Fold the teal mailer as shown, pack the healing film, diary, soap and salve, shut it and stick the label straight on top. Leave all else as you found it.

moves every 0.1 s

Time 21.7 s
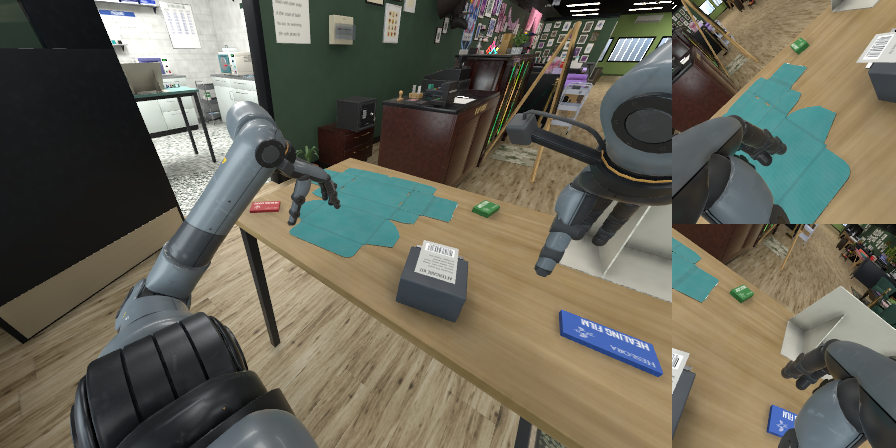C534 R574551315500600500574500567096t517487622i529606624m506607625r482607621e604523225 L486573371500600501426500433096t517513622i529394623m506393625r482393621e421591317 E549535

hold
E493500
E475500
E447500
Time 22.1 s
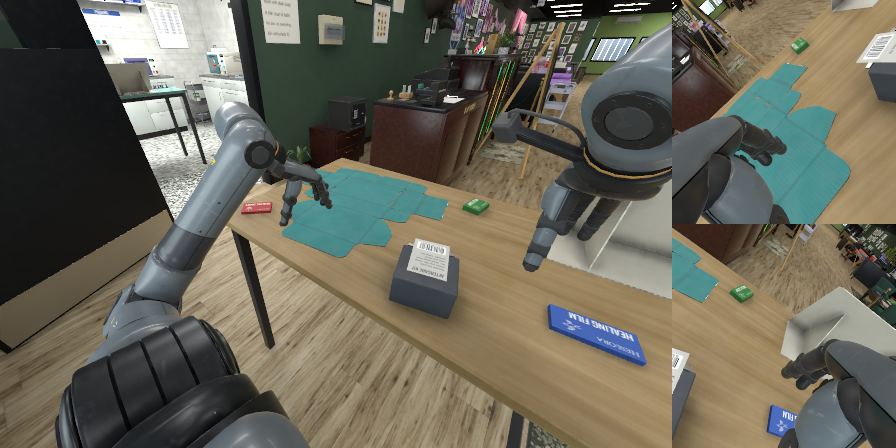C534 R571551317500600500572500569096t517487622i529606624m506607625r482607621e604523228 L481573371500600501428500431096t517513622i529394623m506393625r482393621e418591314 E547535

E417500
E388500
E365499
E348499
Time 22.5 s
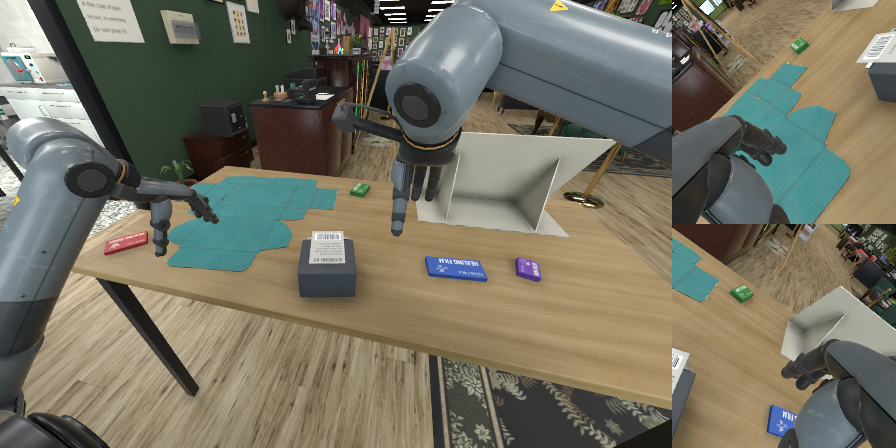C534 R518551340500600500529500596096t517487622i529606624m506607625r482607621e590523279 L413573343500600501471500404096t517513622i529394623m506393625r482393621e386591263 E518535

E338499
E336500
E341500
E355500
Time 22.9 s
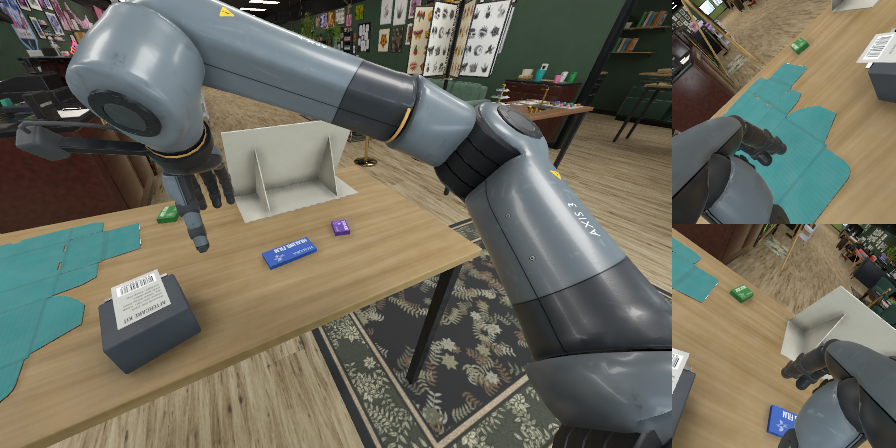C534 R441551325500600500460500592096t517487622i529606624m506607625r482607621e535523325 L359573259499600500540500408096t517513622i529394623m506393625r482393621e391591180 E477535

E375499
E402499
E433500
hold
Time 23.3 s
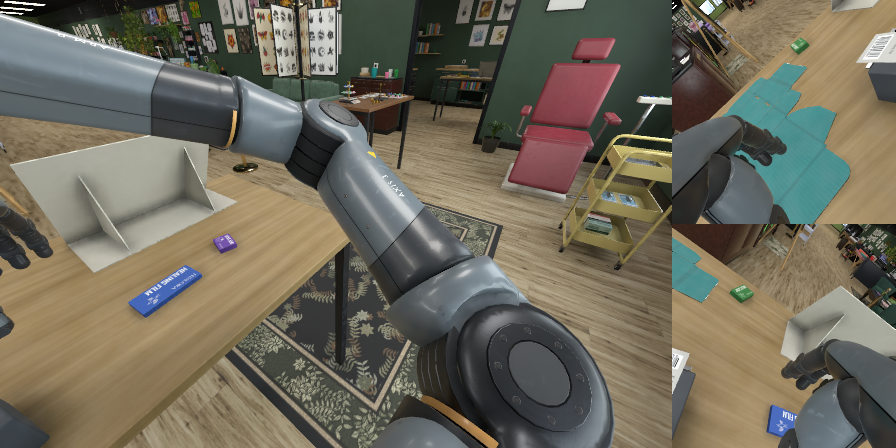C534 R407551292500600500426500568096t517487622i529606624m506607625r482607621e493524331 L359573199499600500574500432096t517513622i529394623m506393625r482393621e419591140 E453534

hold
hold
hold
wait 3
R500499500 L500499500
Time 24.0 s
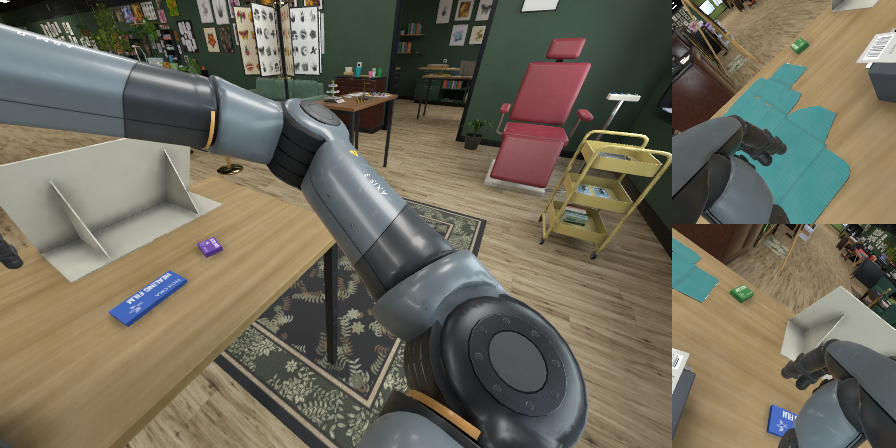C534 R405551289500600500424500565096t517487622i529606624m506607625r482607621e490523330 L360573194499600500576500435096t517513622i529394623m506393625r482393621e422591137 E451534

R500496500e500496500 L500496500e500496500
R500491500e500491500 L500491500e500491500
R501485500e500485500 L501485500e501485500
R501481500e500481500 L501480500e500481500
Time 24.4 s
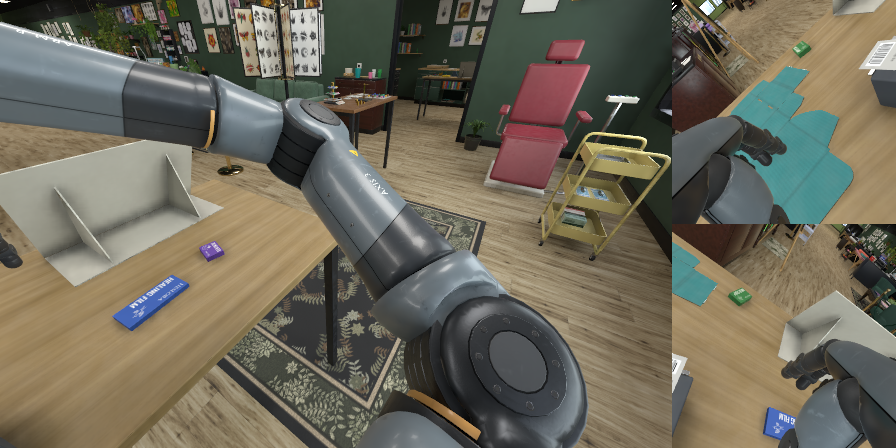C534 R405551289500600500424500565096t517487622i529606624m506607625r482607621e490525330 L360573194499600500576500435096t517513622i529394623m506393625r482393621e422592137 E451535

R500477500e500478499 L500477500e499478500
R500474500e500477499 L500474500e497477500
R500477500e500479499 L500477500e498478500
R500480500e500481500 L500480500e500480500
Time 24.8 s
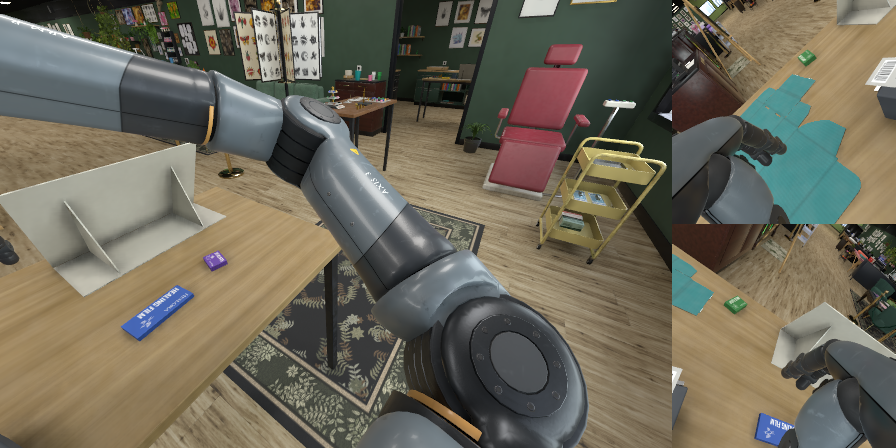C534 R405550289500600500424500565096t517487622i529606624m506607625r482607621e490524330 L360571195499600500576500435096t517513622i529394623m506393625r482393621e421591137 E451535

R500480500e500480500 L500480500e500480500
R500479500e500479500 L500479500e500480500
R500480500e500480500 L500481500e501481500
R501480500e500480500 L500480500e501480500
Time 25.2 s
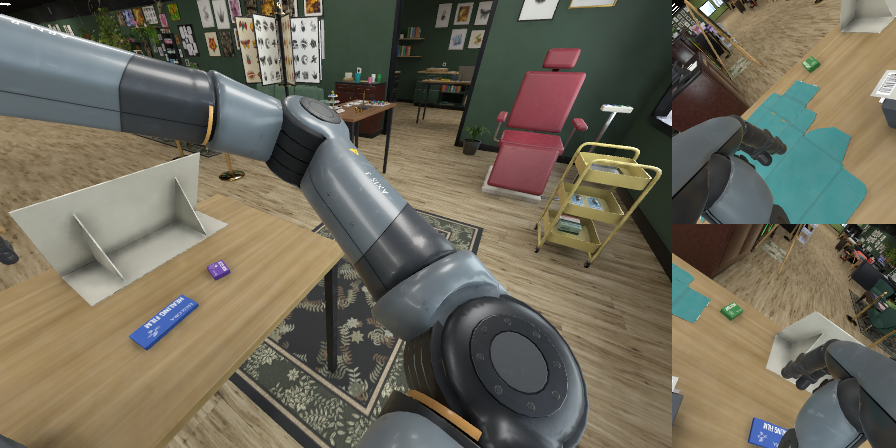C534 R405550289500600500424501565096t517487622i529606624m506607625r482607621e490524330 L360571195499600500576500435096t517513622i529394623m506393625r482393621e421591137 E451535

R501479500e500479500 L500479500e500479500
R500478500e500479500 L501478500e500479500
R500479500e500479500 L501479500e500479500
R500481500e500480500 L500481500e501480500
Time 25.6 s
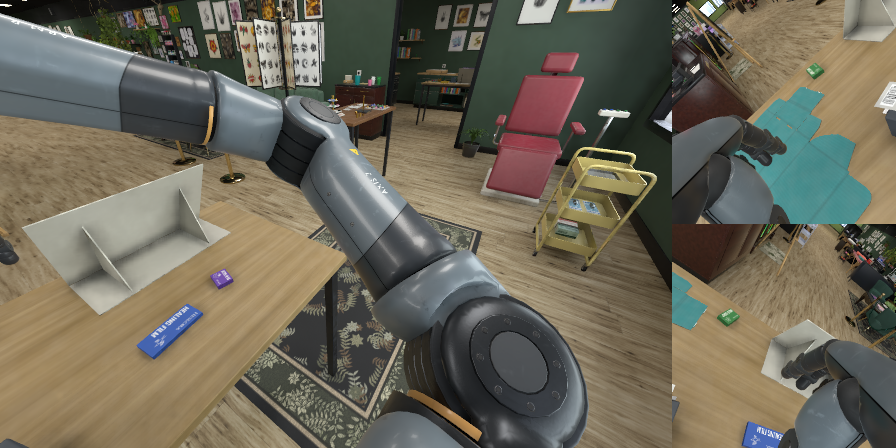C534 R405549289500600500424501565096t517487622i529606624m506607625r482607621e490524330 L360571195499600500576500435096t517513622i529394623m506393625r482393621e421591137 E451534

R500480500e500479500 L500480500e500480500
R500480500e500480500 L500479500e500480500
R500479500e500480500 L500479500e500480500
R500480500e500480500 L500480500e501480500
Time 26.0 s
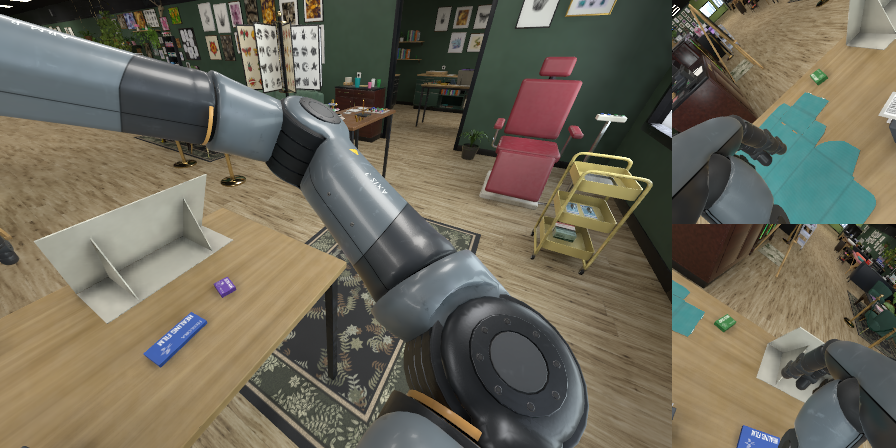C534 R405549289500600500424501565096t517487622i529606624m506607625r482607621e490524330 L360571195499600500576500435096t517513622i529394623m506393625r482393621e421591137 E451534

R500480500e500479500 L500480500e501480500
R501480500e500479500 L500480500e501480500
R501482500e500481501 L500482500e502481500
R500487500e500484501 L501487500e504485499
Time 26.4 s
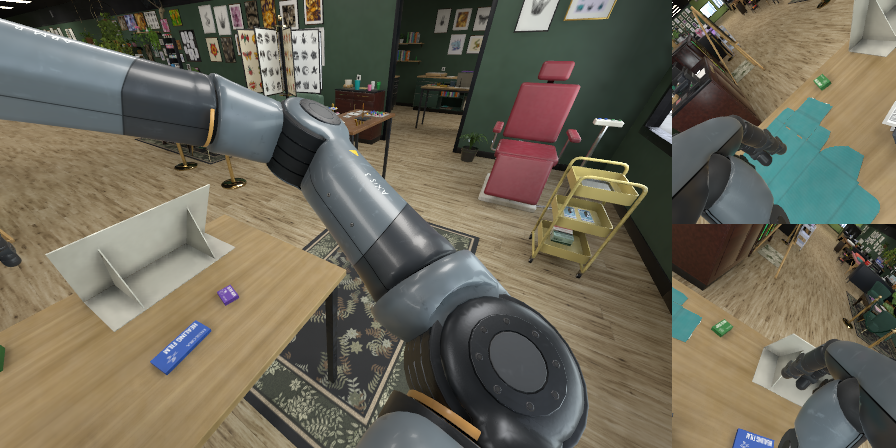C534 R405550289500600500424500565096t517487622i529606624m506607625r482607621e490523330 L360572195499600500576500435096t517513622i529394623m506393625r482393621e421590137 E451534

R500493500e500490501 L501493500e503491499
L500497500
hold
hold
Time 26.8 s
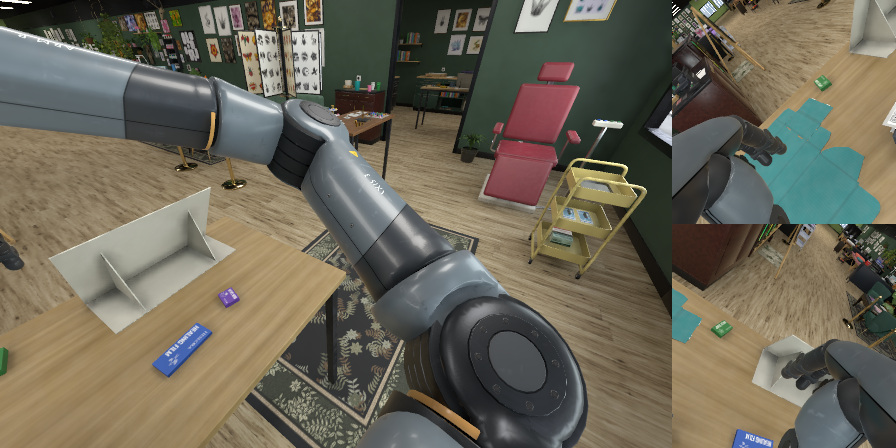C534 R405552289500600500424501565096t517487622i529606624m506607625r482607621e490524330 L360573194499600500576500435096t517513622i529394623m506393625r482393621e422591137 E451534

hold
hold
E504501
E524505
E555513
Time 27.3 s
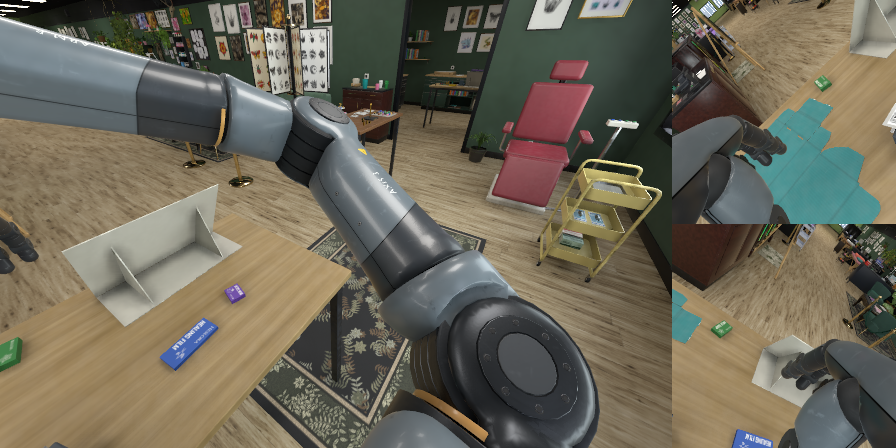C535 R408551294500600500428500569096t517487622i529606624m506607625r482607621e495523331 L358573202499600500572500431096t517513622i529394623m506393625r482393621e418591142 E454535

E589521
E615527
E628530
E623529
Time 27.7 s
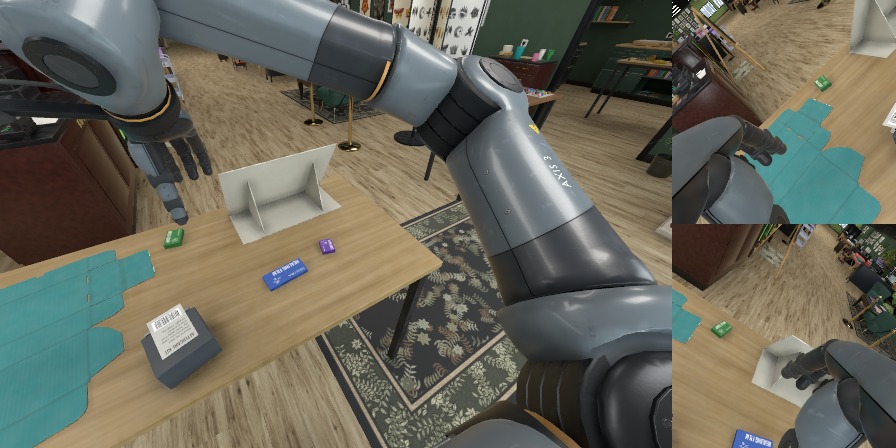C541 R450549331500600500468500595096t517487622i529606624m506607625r482607621e544521323 L363570272499600500532500405096t517513622i529394623m506393625r482393621e387588191 E482542

E603524
E570516
hold
hold
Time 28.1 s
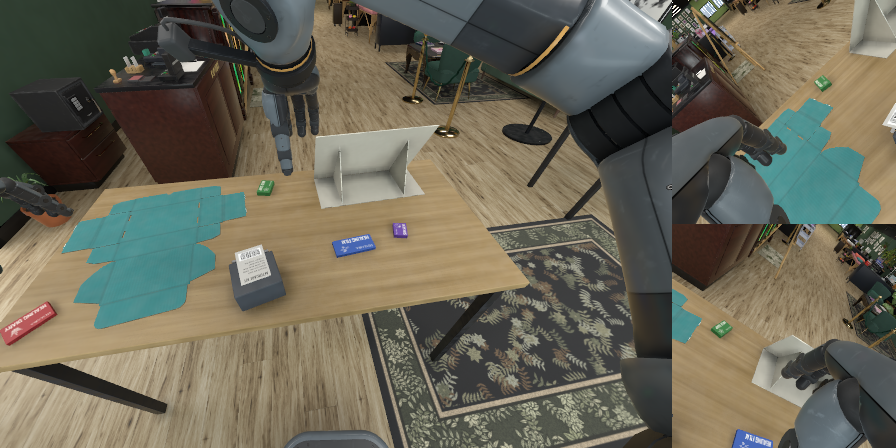C545 R482547342500600500498500600096t517487622i529606624m506607625r482607621e570519306 L382569312500600500502500400096t517513622i529394623m506393625r482393621e381587227 E499546

hold
hold
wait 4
R500501500499501502500
R499504499497502506500
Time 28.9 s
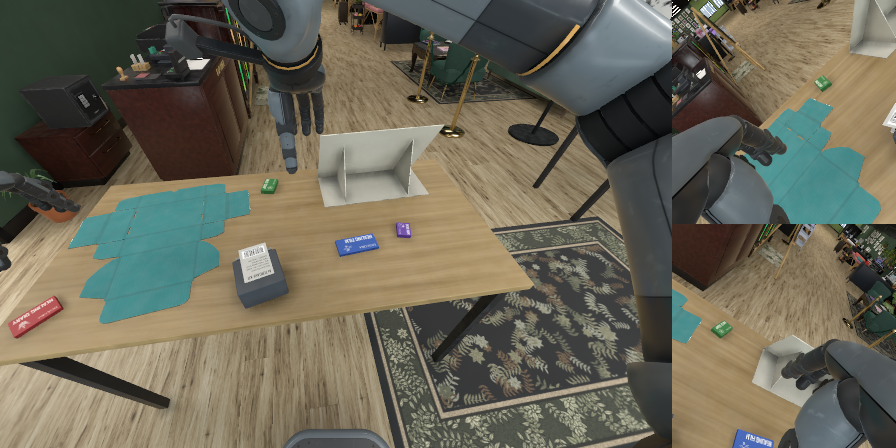C545 R483547342499600499499501600096t517487622i529606624m506607625r482607621e571520306 L383569313500600500501500400096t517513622i529394623m506393625r482393621e381587228 E500546

R499507499495504510500e509507500
R499508498493506513500e513508499
R499509497491508517500e516511499
R499510496488510520500e519514498
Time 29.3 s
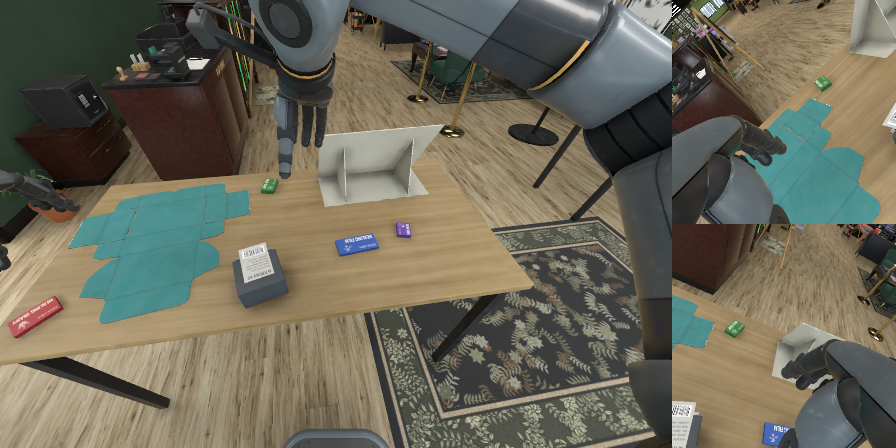C545 R482550341483598491505510599096t517487622i529606623m506607625r482607621e576523306 L383569313500600500501500400096t517513622i529394623m506393625r482393621e381586228 E500546

R499511495485513523500e522517497
R499509495483516526500e525519495
R500507495480519528500e527521493
R502505495476522530500e529522490
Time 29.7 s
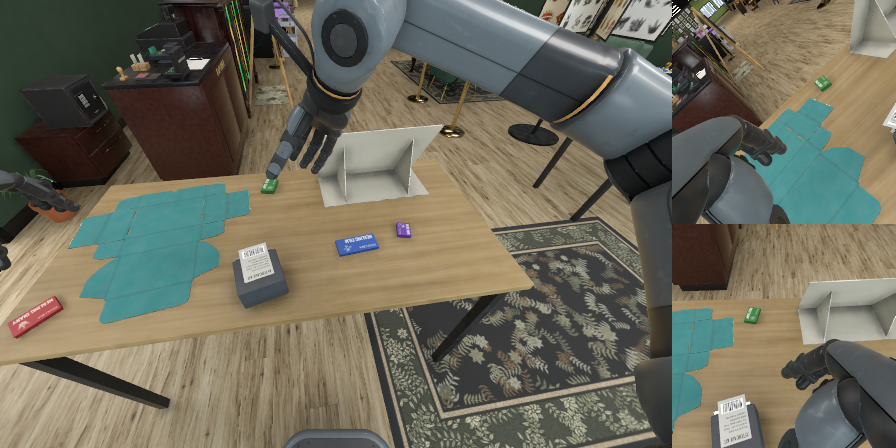C545 R480554338441577476519542589096t517487622i529606623m506607625r482607621e586531304 L383569313500600500501500400096t517513622i529394623m506393625r482393621e381587228 E500546

R505502497472525531500e530522487
R508499500468528533500e530523484
R512497503465531533500e532523480
R517496506461533533500e532521476
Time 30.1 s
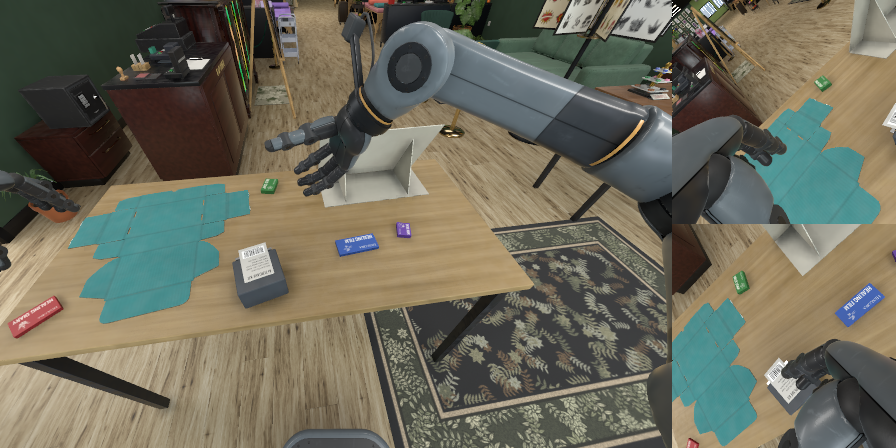C545 R482552339405529485518585549096t517487622i529606623m506607625r482607621e600541297 L383569313500600500501500400096t517513622i529394623m506393625r482393621e381587228 E500546

R523496511457535533500e531520473
R529498515454537533500e529520470
R535502518452537533500e529516467
R540507521450538533500e526511465
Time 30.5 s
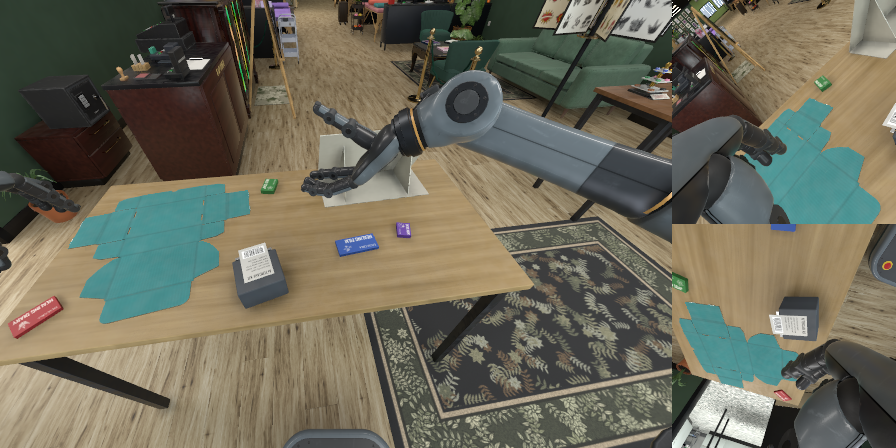C545 R494550347408486536479596482096t517487622i529606623m506607625r482607621e613549284 L383569313500600500501500400096t517513622i529394623m506393625r482393621e381587228 E500546

R546513522448539533500e524506463
R550520521447539533500
R553527519448539534500
R555533515449540534500
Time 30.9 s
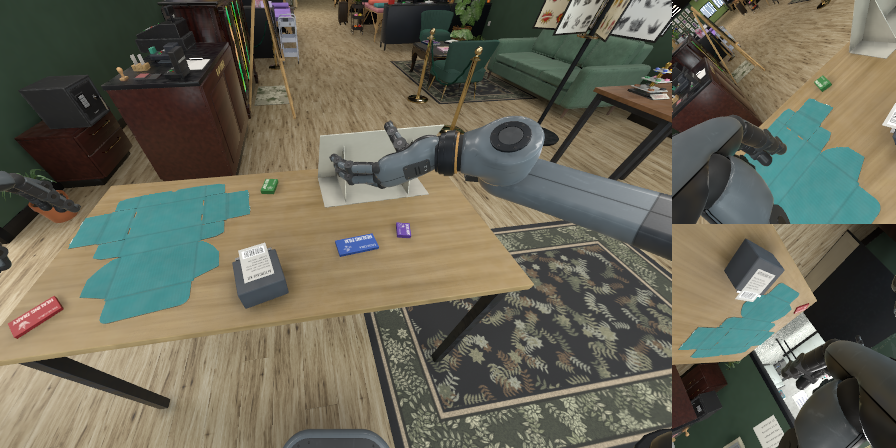C545 R517559358451503587420539454096t517487622i529606623m506607625r482607621e622550268 L383569313500600500501500400096t517513622i529394623m506393625r482393621e381587228 E500546

R555538510452540533500
R555542505454540532500
R554546499457541531500
R553547492460542529500
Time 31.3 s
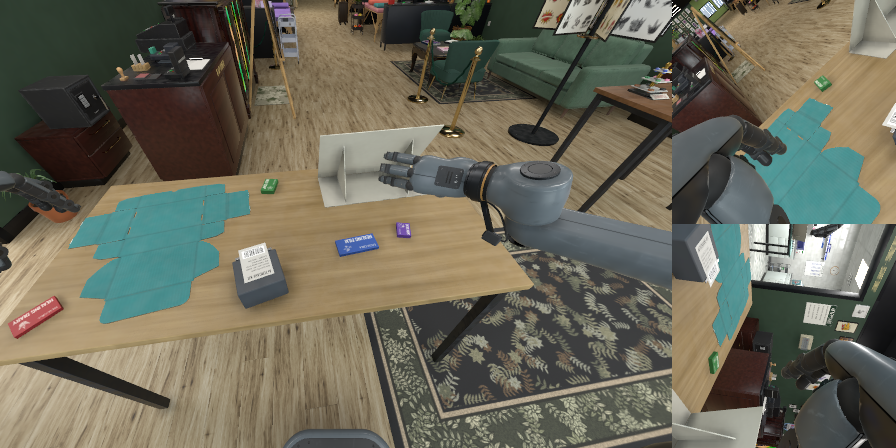C545 R543579361493554584403476507096t517487622i529606623m506607625r482607621e627545254 L383569313500600500501500400096t517513622i529394623m506393625r482393621e381587228 E500546

R551547487464541527500e501481478
R548546482468541524500
R546543478472541521500
R542540475476539518500
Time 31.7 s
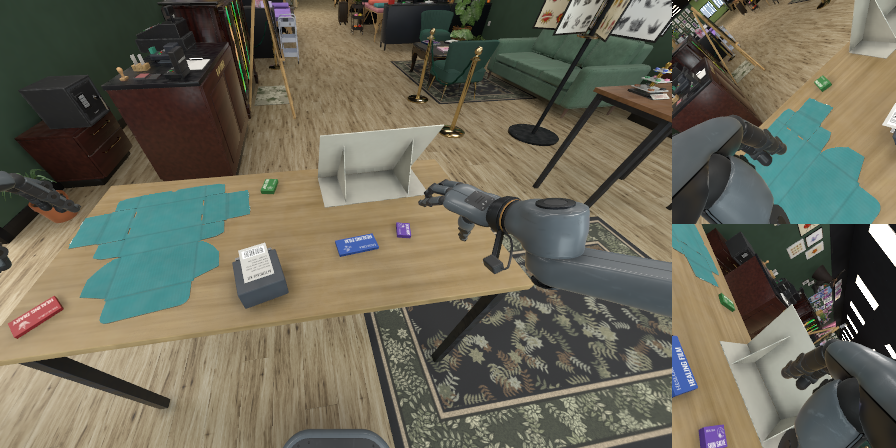C545 R565600353506589546442466574096t517487622i529606623m506607625r482607621e627536246 L383569313500600500501500400096t517513622i529394623m506393625r482393621e381587228 E500546

R538536473479536515500
R534532472482533512500
R530527473485530509500
R526523474488527506500
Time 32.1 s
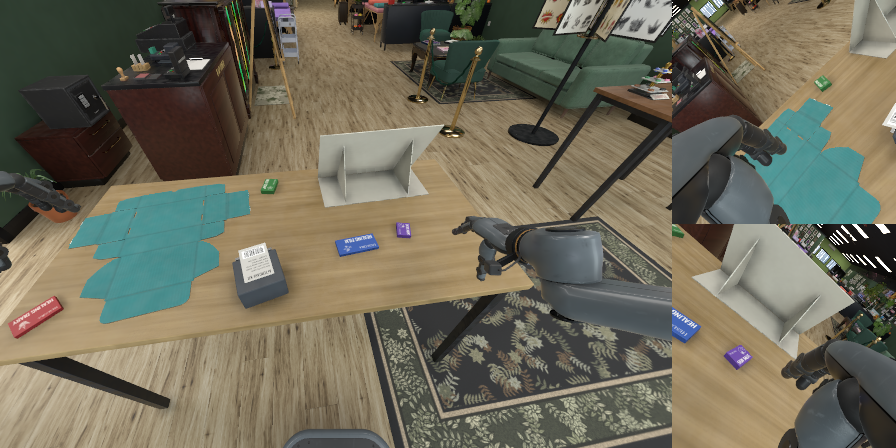C545 R580615340503599516493484598096t517487622i529606623m506607625r482607621e625529242 L383569313500600500501500400096t517513622i529394623m506393625r482393621e381587228 E500546

R521519477490522504500
R517514481493517502500e496490500
R512510485495513501500
R507506490496509501500
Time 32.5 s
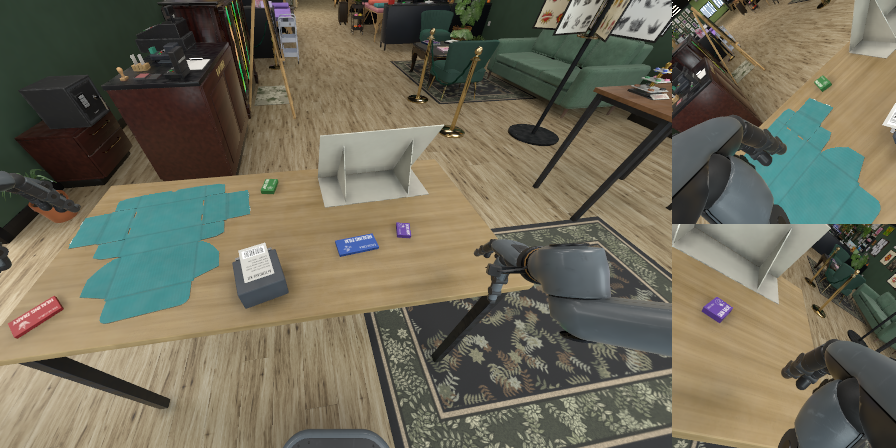C545 R587622332501600505519495598096t517487622i529606623m506607625r482607621e623525242 L383569313500600500501500400096t517513622i529394623m506393625r482393621e381587228 E500546

R503502496
hold
R501500500500500500500
hold
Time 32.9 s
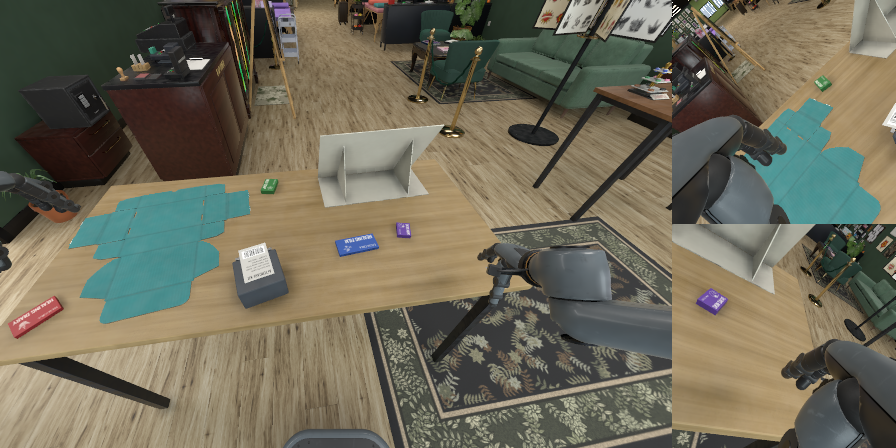C545 R589623330501600503525497597096t517487622i529606623m506607625r482607621e623524242 L383569313500600500501500400096t517513622i529394623m506393625r482393621e381587228 E500546

hold
hold
L501501503500500499500
L502503509500500498500
L504506516500499497500
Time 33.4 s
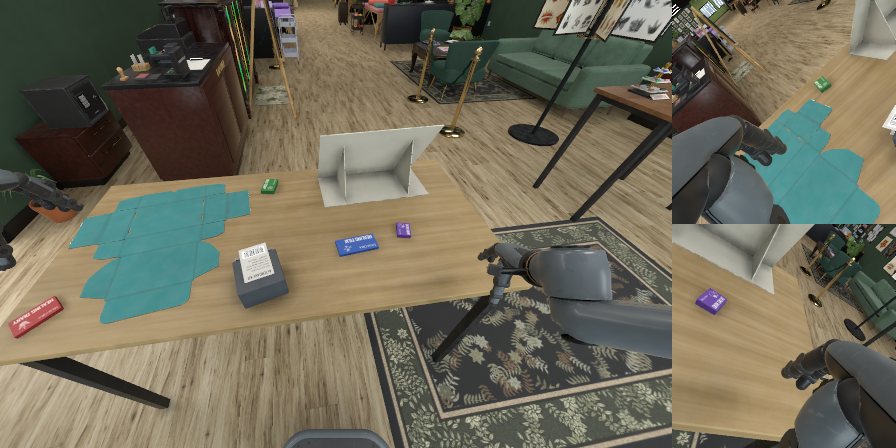C545 R589623330501600503525497597096t517487622i529606623m506607625r482607621e623524242 L383569315501600500501500400096t517513622i529394623m506393625r482393621e381586229 E500546

L506509523500499496500e499500512
L508511529500498494500e500501516
L510513534500497494500e500500519
L513517539500497494500e499497519
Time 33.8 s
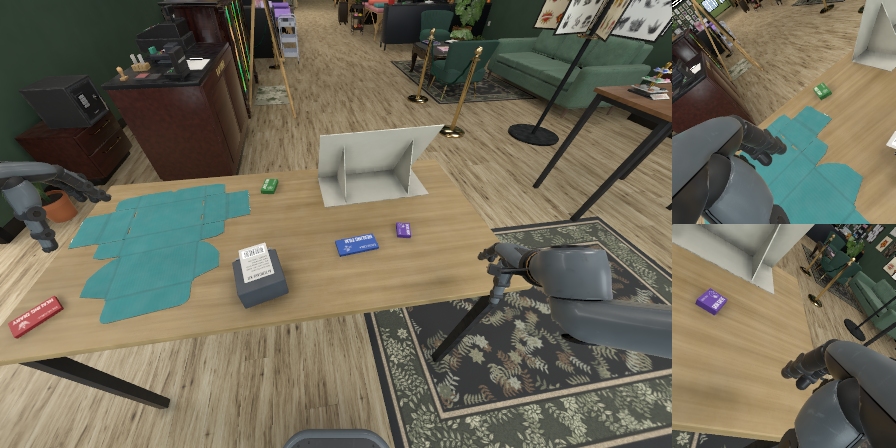C545 R589622330501600503525497597096t517487622i529606623m506607625r482607621e623524242 L386573325508600500504500400096t517513622i529394623m506393625r482393621e380586236 E500546

L514521542499497494500
L515524543499496494500
L515527544499494495500e501495523
L514530545499493496500e501493523
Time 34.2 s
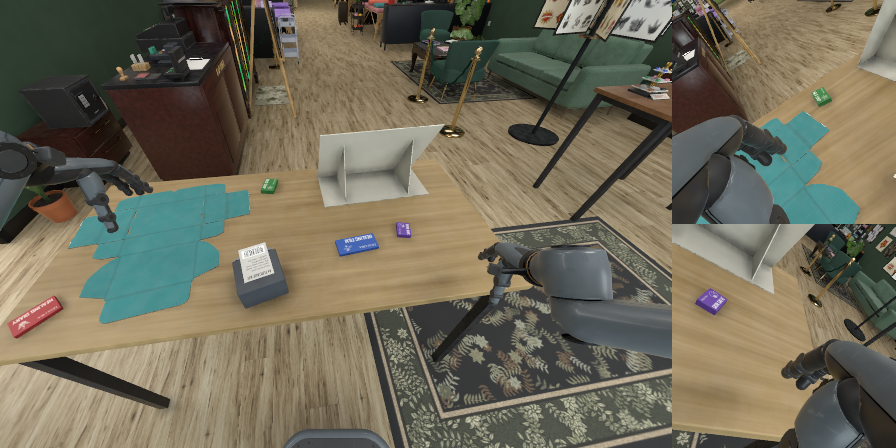C545 R589622330501600503525497597096t517487622i529606623m506607625r482607621e623524241 L393584346518598498510496401096t517513622i529394623m506393625r482393621e380583246 E500546

L512532543499493498500e502493523
L510534541499493499500e502491522
L506536538499492501500e501489520
L500535534500492503500e501488519
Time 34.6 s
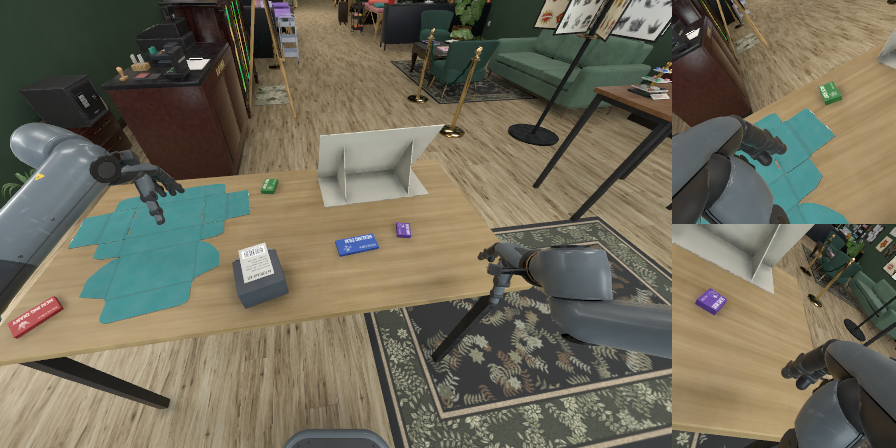C545 R589622330501600503525497597096t517487622i529606623m506607625r482607621e623524241 L396599364520598496521492403096t517513622i529394623m506393625r482393621e381578256 E500546

L495534530500492504500e502489517
L490532526501492505500e501487516
L487529522502492506500e501488513
L483525518502493506500e501488511
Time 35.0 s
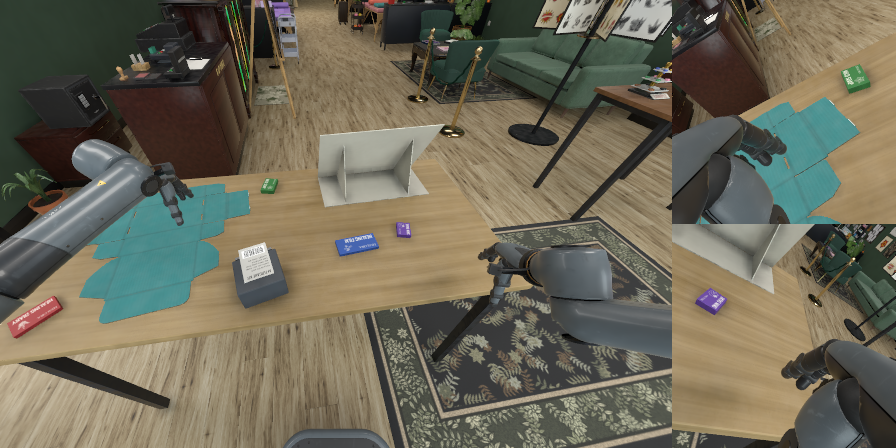C545 R589622330501600503525497597096t517487622i529606623m506607625r482607621e623524241 L392613376513599498533494406096t517513622i529394623m506393625r482393621e381573264 E500546

L480520515502494507500e501488510
L479517512502495507500e500488508
L480513509502495506500e500490507
L482509507502496505500e500492504
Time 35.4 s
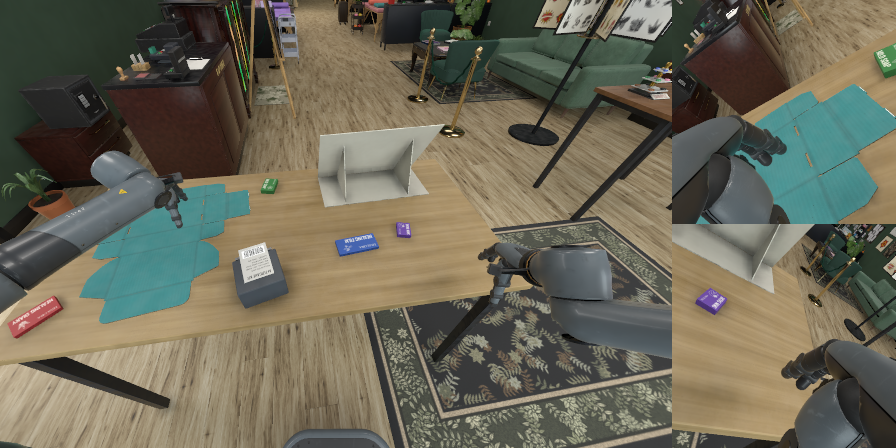C545 R589622330501600503525497597096t517487622i529606623m506607625r482607621e623524241 L384620381504600500540498408096t517513622i529394623m506393625r482393621e382568268 E500546

L486507505502497504500e500494502
L489504503502498503500e500497502
L494502502e500498501
hold
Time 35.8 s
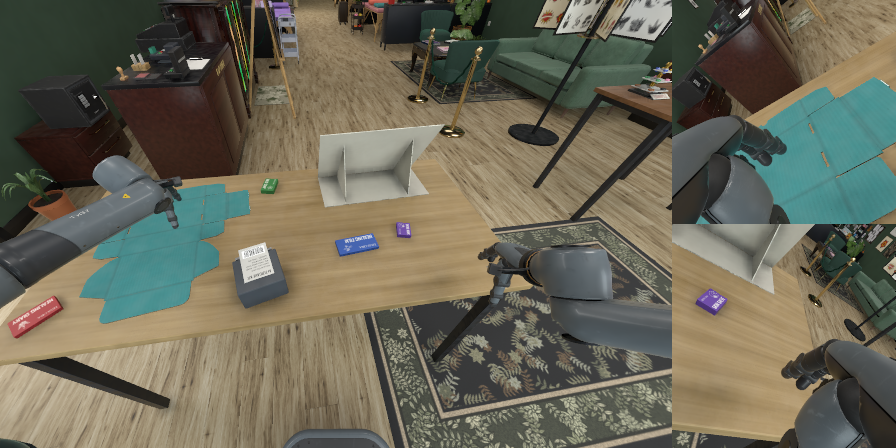C545 R589622330501600503525497597096t517487622i529606623m506607625r482607621e623524241 L378622383499600503543503410096t517513622i529394623m506393625r482393621e382566269 E500546

hold
hold
B501500503
B503500513
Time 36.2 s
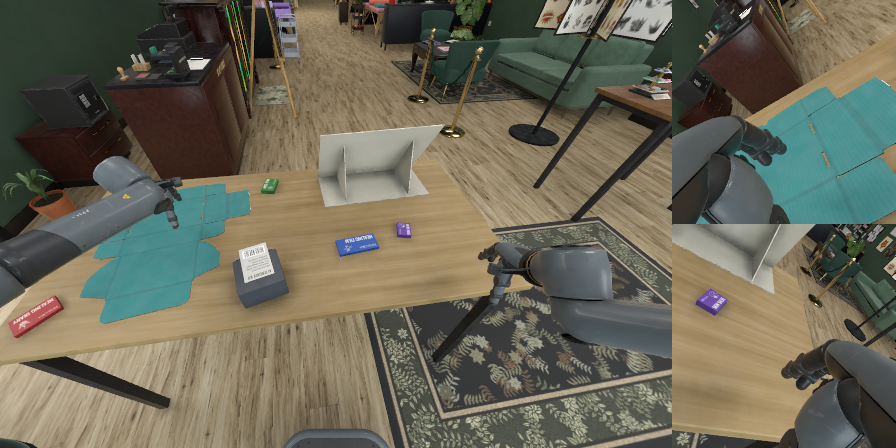C545 R589622330500600503525497597096t517487622i529606623m506607625r482607621e623524241 L378622383499600503543503410096t517513622i529394623m506393625r482393621e382566270 E500546

B507500528
R498500501 L498501500 B510500544
R497500502 L497502500 B513501555
L497501499 B515501564
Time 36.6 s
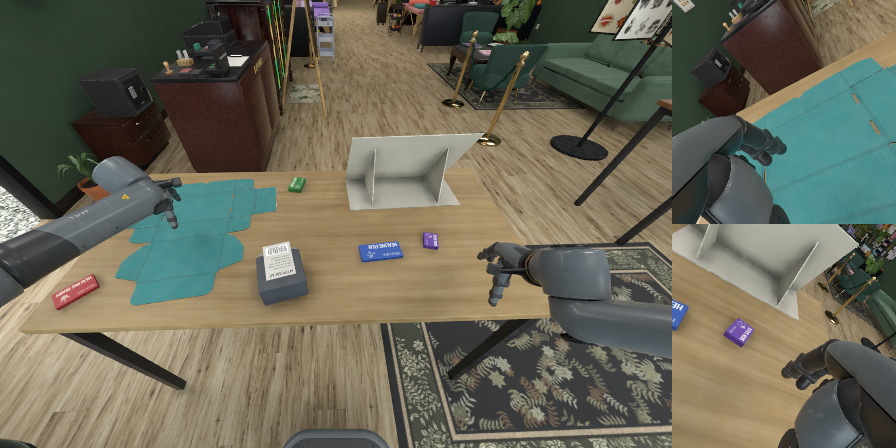C545 R588622330500600503525497597096t517487622i529606623m506607625r482607621e624524238 L378622382499600503543503410096t517513622i529394623m506393625r482393621e383566271 E500546

B517501569
B518501573
R500500501 L500500500 B519501574
R499500501 B518501572
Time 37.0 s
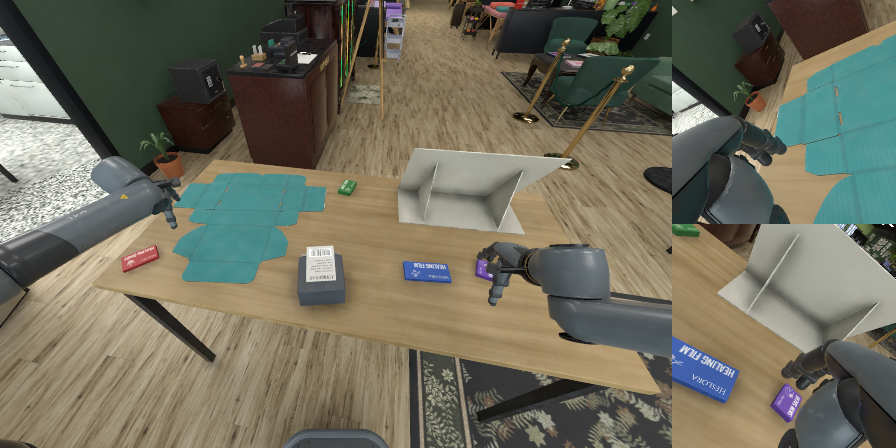C545 R588622330500600503525497597096t517487622i529606623m506607625r482607621e624525237 L377622382499600503543503410096t517513622i529394623m506393625r482393621e383566271 E500546

B516501566
B514501558
R501499498 B512501548
L501499499 B509501534
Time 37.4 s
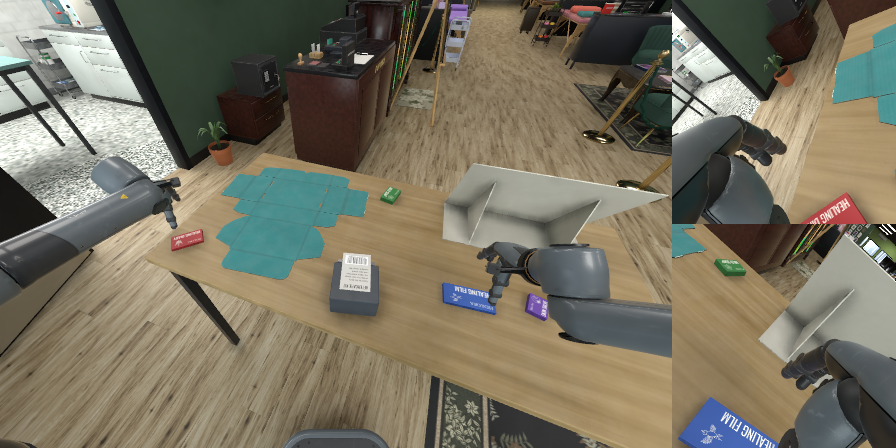C545 R588622330501600502525497597096t517487622i529606623m506607625r482607621e624525239 L378622382499600503543503410096t517513622i529394623m506393625r482393621e382566270 E500546

L502499500 B505500520
R502500499
R502500498 L503499500
hold
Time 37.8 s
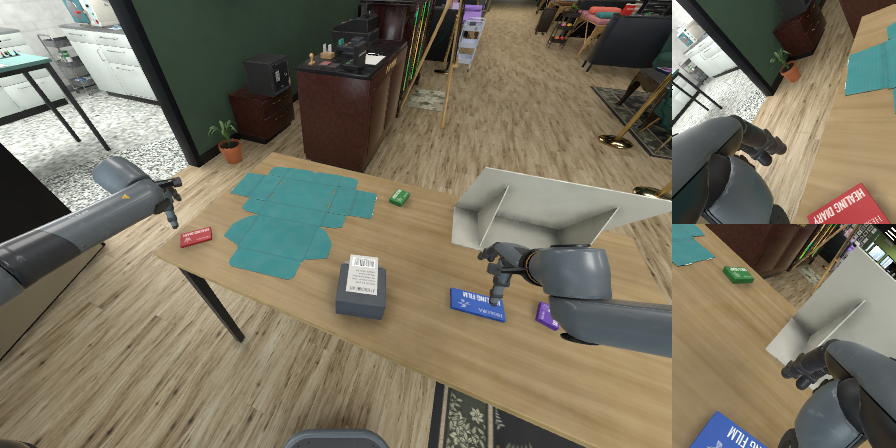C545 R589622330501600503525497597096t517487622i529606623m506607625r482607621e623524242 L378622383499600503543503410096t517513622i529394623m506393625r482393621e381566269 E500546

hold
L499500501
hold
hold
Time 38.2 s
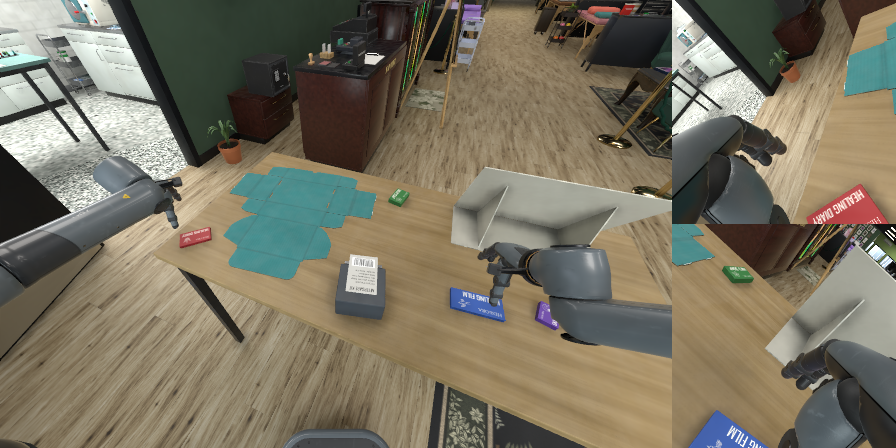C545 R589622330501600503525497597096t517487622i529606623m506607625r482607621e623524241 L378622383499600503543503410096t517513622i529394623m506393625r482393621e382566269 E500546

hold
R501508499t500503501i500497501m500496500r500496500 L502507501t500497501i500503501m500504500r500504500
R502517500t500504501i500496501m500495500r500495500 L504517503500501500500t500496501i500504501m500505500r500505500
R504528500t500504501i500496501m500495500r500495500 L507529505500502500500t500496501i500504501m500505500r500505500
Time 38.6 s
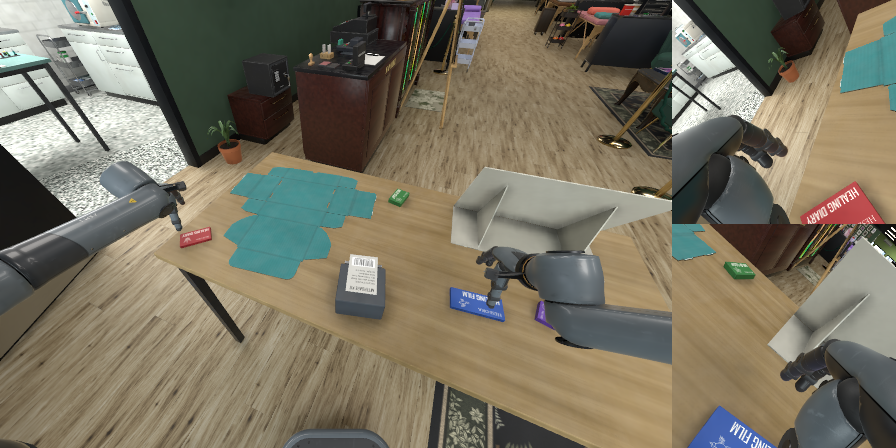C545 R589627330501600503525497597095t517491623i529602625m506603625r482602621e625528242 L379627384499600503542503409095t517509623i529398625m506397625r482397621e383568270 E500546

R506535500500501500500t500504501i499494500m500495500r500495500 L510535506500502500500t500496501i499506500m500505500r500505500
R506538499t500507500i499494500m500495500r500495500 L509538506500502501500t500493500i499506500m500505500r500505500
R504537499t500507500i500495500m500495500r500495500 L508537505t500493500i500505500m500505500r500505500
R503534499i500495500m500495500r500495500 L506533503500501500500i500505500m500505500r500505500
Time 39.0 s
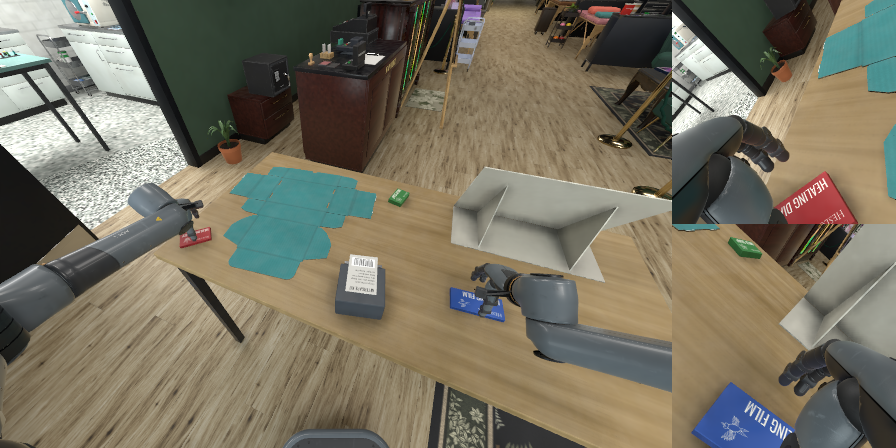C545 R592644330501600502526498596081t517498623i528595625m506597624r483596621e628546241 L383644386499600502540502408081t517502623i528405625m506403624r483404621e388576274 E500546

R501529500t500506500i500495500m500495500r500495500 L503528502t500495500i500505500m500505500r500505500
R500521500t500507500i500495500m500495500r500495500 L501521501t500494500i500505500m500505500r500505500
R500514500t500507500i500495500m500495500r500495500 L500514500t500494500i500505500m500505500r500505500
R500507499t500506500i500495500m500495500r500495500 L500507500t500494500i500505500m500505500r500505500
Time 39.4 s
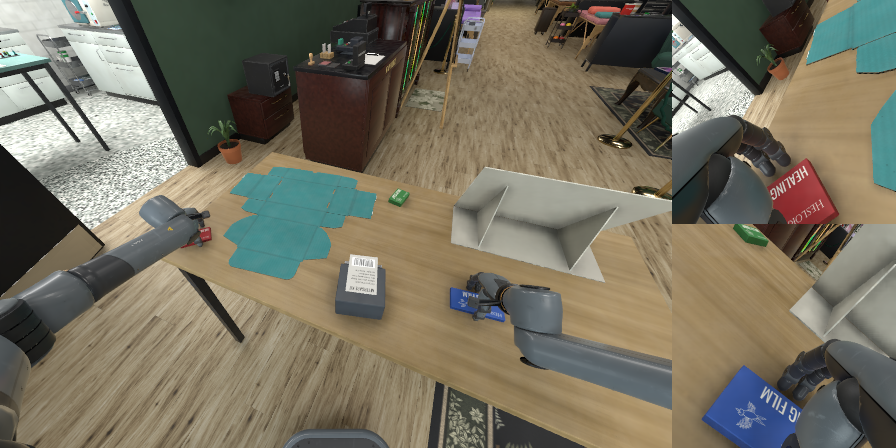C545 R592652330501600502526497596068t517505623i527588625m506590624r484590621e629557241 L383652387499600502540502408069t517496623i527412625m506410624r484410621e391581276 E500546

Rt500506500i500495500m500495500r500495500 Lt500494500i500505500m500505500r500505500
Rt500506500i500495500m500495500r500495500 Li500505500m500505500r500505500
Rt500506500i500495500m500495500r500495500 Lt500494500i500505500m500505500r500505500
Ri500495500m500495500r500495500 Lt500494500i500505500m500505500r500505500
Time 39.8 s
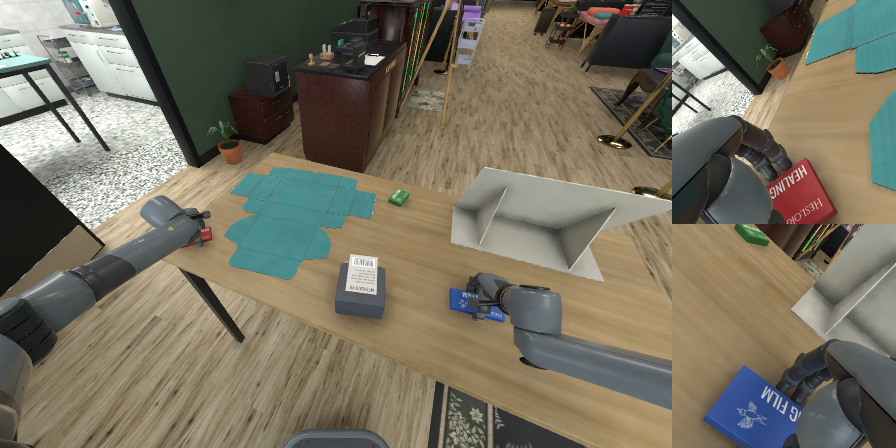C545 R592652330500600502526498596060t517507623i527583625m506585625r484584621e629557242 L383652387499600502540502408061t517494623i527417625m506415625r484416621e391581276 E500546

Rt500506500i500495500m500495500r500495500 Lt500494500i500505500m500505500r500505500
Rt500502500i500501500m500495500r500495500 Lt500493500i500505500m500505500r500505500
Ri500501500m500495500r500495500 Li500501500m500505500r500505500
Rt500506501i500498500m500499500r500499500 Lt500498501i500499500m500505500r500505500
